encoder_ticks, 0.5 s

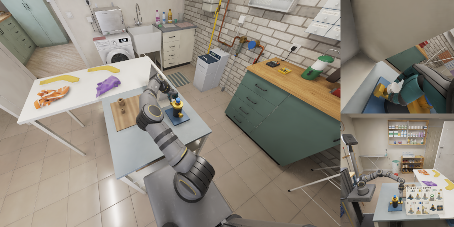R joints -24 67 -64 64 20 72 81, 559 -167 109, -3 0 -100, -22 -97 1, 13, tips 9 21 104, 13 57 105, 6 36 57. Torso joints 576. Base. Head -26 50. Camera 10 125 694, 58 -28 -77, -44 -90 0
1771,2813,1314,2773,2274,2868,2970,13,9,21,104,13,57,105,6,36,57,576,0,0,2048,1752,2616

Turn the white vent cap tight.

1829,2477,1556,3145,2230,2316,2256,17,9,19,104,13,58,105,6,37,57,576,0,0,2048,1753,2616
